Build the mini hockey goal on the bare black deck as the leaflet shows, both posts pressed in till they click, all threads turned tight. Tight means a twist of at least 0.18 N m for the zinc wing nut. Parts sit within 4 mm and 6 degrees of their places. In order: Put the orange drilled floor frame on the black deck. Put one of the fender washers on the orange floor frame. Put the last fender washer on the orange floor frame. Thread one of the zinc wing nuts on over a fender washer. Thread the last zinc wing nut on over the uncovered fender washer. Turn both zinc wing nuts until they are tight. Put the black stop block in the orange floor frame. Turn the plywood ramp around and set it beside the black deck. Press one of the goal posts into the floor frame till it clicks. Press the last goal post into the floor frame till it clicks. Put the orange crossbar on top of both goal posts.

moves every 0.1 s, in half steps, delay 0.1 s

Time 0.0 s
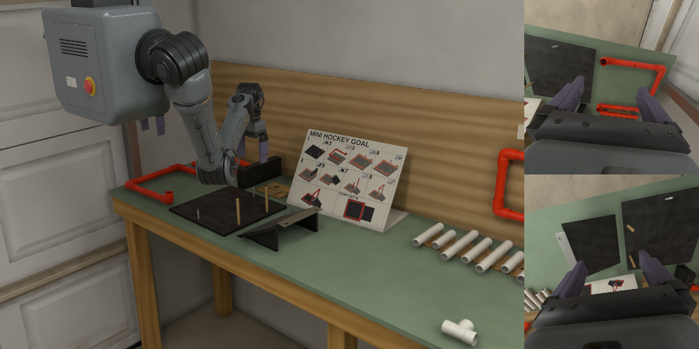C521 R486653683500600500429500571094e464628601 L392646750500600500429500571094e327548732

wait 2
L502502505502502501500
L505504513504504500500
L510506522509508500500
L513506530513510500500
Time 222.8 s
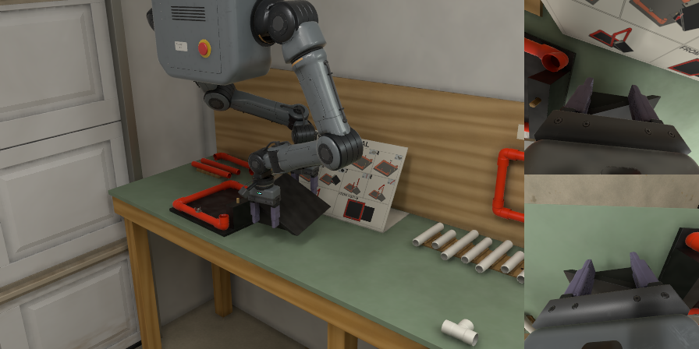C521 R495699656501600502416500555064e545614587 L530696710501600504583501444064e459607729

R443510557500528500500 L461524484496526500500
R460518543500520500500 L460532482496518500500
R483520532500512500500e483510536 L470532484
R503518521e498504523 L482526483
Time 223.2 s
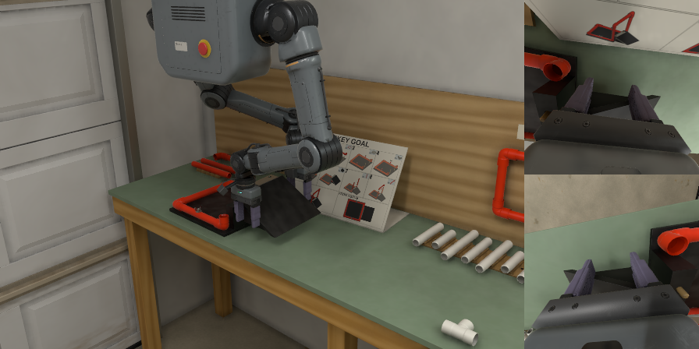C521 R479703665501600500429501571064e533619597 L525701710501600501570500428064e456606732

R518510519e502502510 L490516484
Re501500503
hold
hold
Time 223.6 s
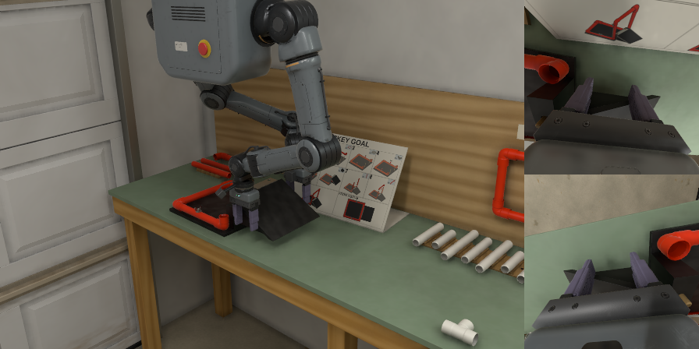C521 R479705665501600500430501571064e533620600 L525703710502600501570499428064e456607732

hold
R510502522500504500500 L483514488497500501500
R505510527497504501500 L477526492495500502500
R503514528497502501500 L475532493495500502500
R507514523 L480530491495500502500
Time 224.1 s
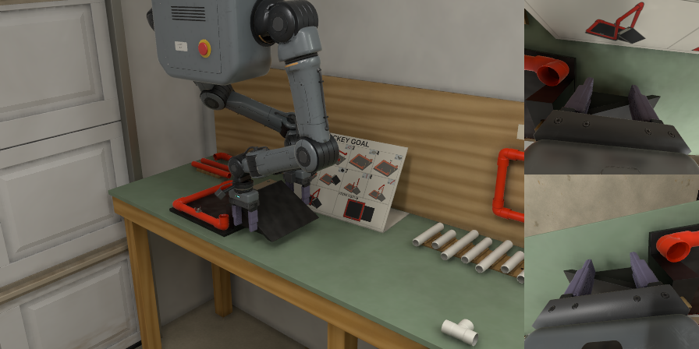C521 R477706666500600498430501571064e530620601 L524706711501600499569499428064e455607732

R512508521 L484518486
R516500518500502500500
R514496517
hold
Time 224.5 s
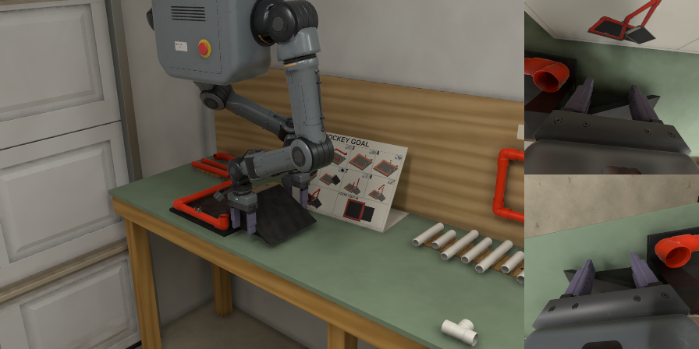C521 R476709666500600497430502571064e528621602 L522709712501600498569498428064e455607732

R516498518 L487504485
R516502518 L487508485
R516506518 L487512485499498502500
R516506518 L487514485
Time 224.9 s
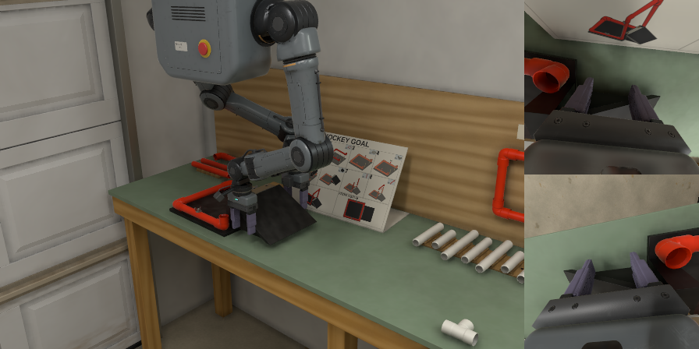C521 R476710667499600497429502571064e528621602 L522710712501600498569498428064e455607732

R516506518 L490514484
R516506518 L490512484
R516504518 L488510483500500500500
hold
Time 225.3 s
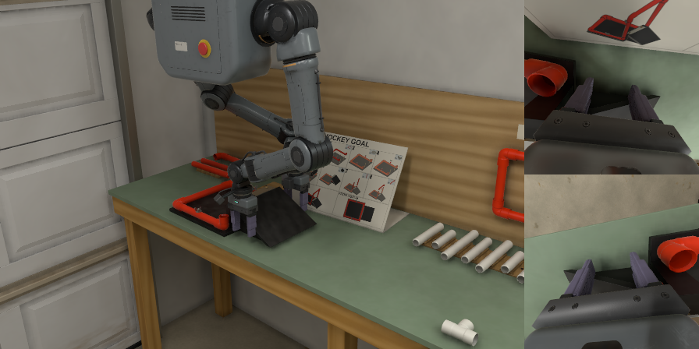C521 R476712667499600497429502571064e528621603 L522712712500600498570498428064e456607731

hold
hold
R516500518 L487510485
R516506518 L487514485
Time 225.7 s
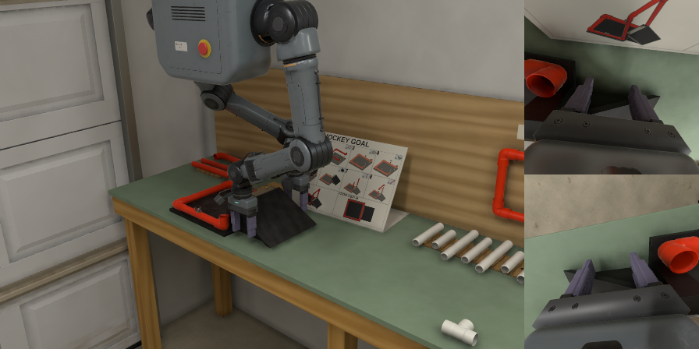C521 R476712667499600497429502571064e528621603 L522712712501600498570498428064e456607731

R516508518 L488514483
R516506518 L488512483
R516502518 L488510483
hold
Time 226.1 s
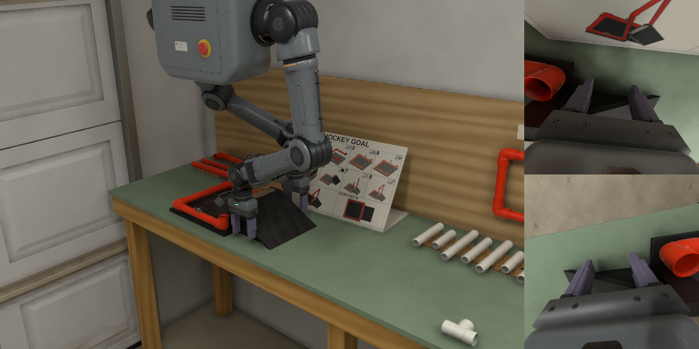C521 R476714667499600497429502571064e527621604 L522714712501600498570498428064e457607730

hold
R511500514 L492508488
R508500510 L495508491
R502500505 L502508496
R496500498 L505506502
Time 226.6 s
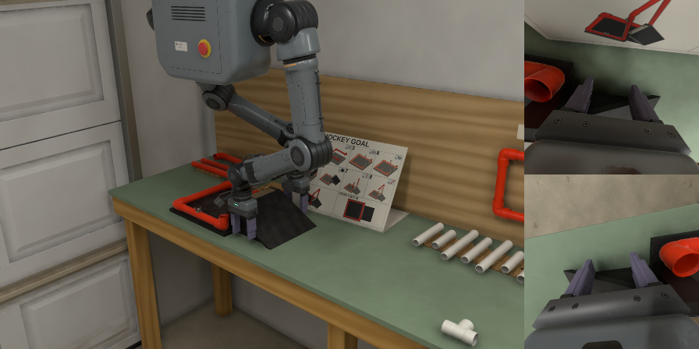C521 R476714667500600497430502571064e528621604 L522715712500600498569498428065e458607730

R494500495 L509502509
R491500491 L510500511
hold
hold
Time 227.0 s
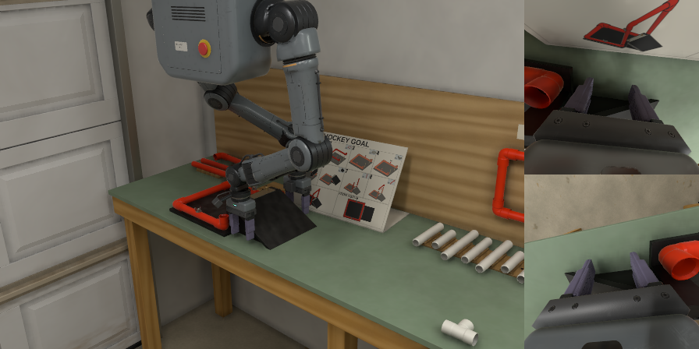C521 R475714666500600497430502572064e527621604 L524715713500600498570498428064e460607729

hold
hold
R498486499 L502486501
R498468499 L501468503
R498442499 L502444505
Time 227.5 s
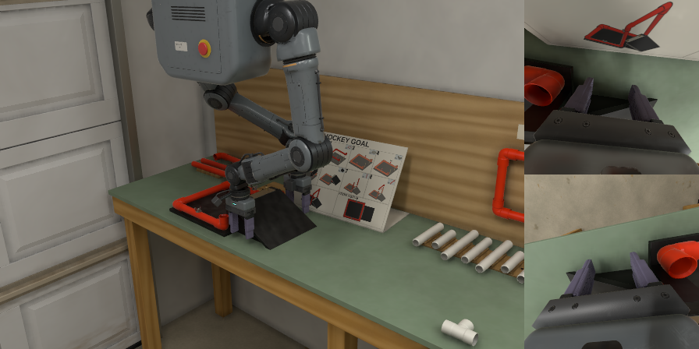C521 R475712665500600497430502572064e527621604 L524713713500600498570498428064e459607730

R501418503501500498500 L502426510500502500477
R525412513506496496500 L497434531503508503500
R552414530511492496500 L485452557506512507500
R577420544516488494500 L460468578508506510500
